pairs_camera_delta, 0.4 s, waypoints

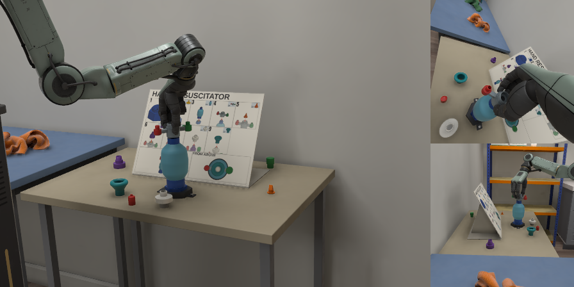R -127 -49 1621, 4 97 25, -38 -21 90, 32, tips 19 31 148, 30 82 150, 8 83 149, -13 49 72. Base. Camera 1328, -4 -97 -25

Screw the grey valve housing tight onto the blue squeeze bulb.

position x=+0 y=+0 z=+0 rotation rx=+1.6 ry=+36.1 rz=+9.1 grip=-15 thumb thumb_x=+2 thumb_y=+24 thumb_z=-7 index index_x=-1 index_y=-10 index_z=-3 middle middle_x=-1 middle_y=-13 middle_z=-4 ring ring_x=+0 ring_y=+2 ring_z=-4
